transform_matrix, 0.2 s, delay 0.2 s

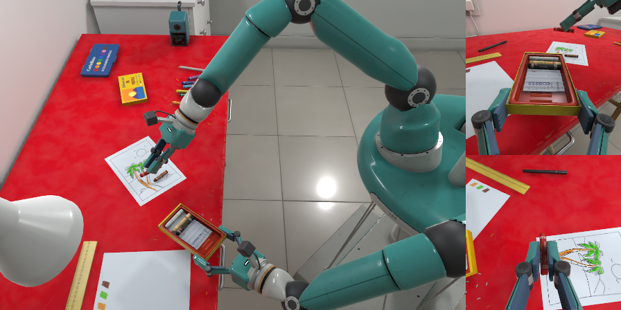R 575 -551 110, 72 -12 -68, -17 -99 -1, 9. L 597 -309 58, 16 -97 -18, -99 -17 0, 78. Camera 830 12 843, -44 -47 -76, -73 69 0
right matrix: 0.669 -0.170 0.723 0.575 -0.120 -0.985 -0.121 -0.551 0.733 -0.005 -0.680 0.110; gripper: 0.009
left matrix: 0.029 -0.986 0.163 0.597 -0.174 -0.165 -0.971 -0.309 0.984 0.000 -0.177 0.058; gripper: 0.078

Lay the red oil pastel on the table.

right matrix: 0.642 -0.326 0.694 0.564 -0.219 -0.945 -0.241 -0.647 0.735 0.002 -0.678 0.104; gripper: 0.007
left matrix: 0.029 -0.986 0.162 0.597 -0.173 -0.165 -0.971 -0.309 0.985 0.000 -0.175 0.058; gripper: 0.072
